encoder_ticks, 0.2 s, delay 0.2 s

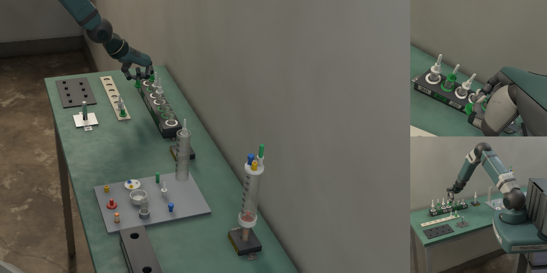R joints 63 50 95 -5 16, 376 -560 113, 17 2 -98, 25 -97 2, 0, tips 18 36 106, 19 54 108, 7 44 65. Torso joints 771. Base. Camera -1209 -820 980, 83 2 -56, 6 -100 6
2761,2622,3128,1995,2228,0,18,36,106,19,54,108,7,44,65,771,0,0,2048

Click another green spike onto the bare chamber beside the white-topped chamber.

2819,2704,2967,2060,2225,0,18,41,103,20,48,104,7,45,63,771,0,0,2048
